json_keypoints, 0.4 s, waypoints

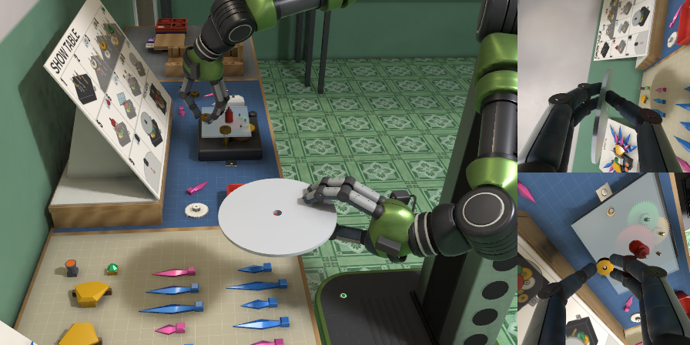R 541 -128 80, 0 0 -100, -91 43 0, 17, tips 0 -18 145, 12 17 147, -12 15 147. L 384 336 177, 88 -45 17, 15 -8 -98, 0, tips 0 9 144, 12 -7 146, -12 -6 146. Base. Camera 528 927 625, -9 -83 -56, -100 9 2
{"right": {"points": [541.3, -127.8, 200.4, 557.5, -135.9, 80.4, 524.1, -120.3, 80.5], "thumb": [0.0, -18.1, 144.9], "index": [11.5, 16.6, 147.0], "middle": [-11.5, 15.1, 146.5]}, "left": {"points": [278.8, 389.9, 156.2, 385.3, 334.9, 167.1, 382.3, 336.6, 186.8], "thumb": [0.0, 8.8, 144.0], "index": [11.5, -7.1, 145.5], "middle": [-11.5, -6.4, 145.6]}, "base": [0.0, 0.0, 0.000]}

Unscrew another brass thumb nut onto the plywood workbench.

{"right": {"points": [540.5, -129.9, 202.5, 548.9, -150.1, 82.3, 531.2, -108.8, 82.6], "thumb": [0.0, -22.0, 145.0], "index": [11.5, 20.2, 147.1], "middle": [-11.5, 19.0, 146.2]}, "left": {"points": [278.8, 389.6, 156.3, 385.4, 334.6, 167.4, 382.3, 336.3, 187.0], "thumb": [0.0, -16.6, 129.6], "index": [11.5, 20.7, 127.7], "middle": [-11.5, 15.7, 133.5]}, "base": [0.2, -0.2, 0.000]}
